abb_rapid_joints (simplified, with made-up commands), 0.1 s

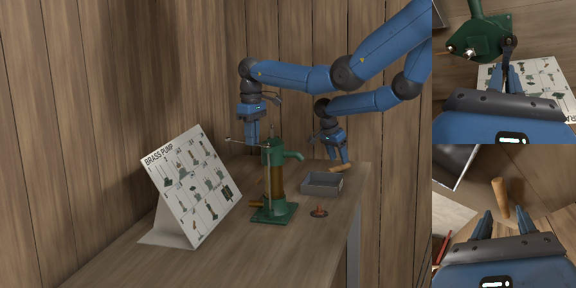R joints 18 18 60 -19 -84 110, 464 -415 848, -20 -28 -94, 82 -57 0, 52. L joints -18 45 51 -1 -96 0, 658 39 1037, 1 2 -100, 30 95 2, 13. Torso joints 830. Base. Camera 141 1584 1497, 37 -89 -27, -93 -37 -6
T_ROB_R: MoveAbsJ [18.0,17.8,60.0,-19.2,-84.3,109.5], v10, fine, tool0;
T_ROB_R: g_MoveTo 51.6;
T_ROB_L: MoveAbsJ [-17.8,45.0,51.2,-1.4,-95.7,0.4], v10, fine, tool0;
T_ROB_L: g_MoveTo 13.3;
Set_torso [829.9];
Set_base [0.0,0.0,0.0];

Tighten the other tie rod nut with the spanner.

T_ROB_R: MoveAbsJ [18.5,17.7,60.0,-19.1,-84.1,109.1], v20, fine, tool0;
T_ROB_L: MoveAbsJ [-19.1,44.4,52.3,0.3,-96.2,-5.2], v100, fine, tool0;
T_ROB_L: g_MoveTo 0.0;
Set_base [-0.2,0.1,0.0];
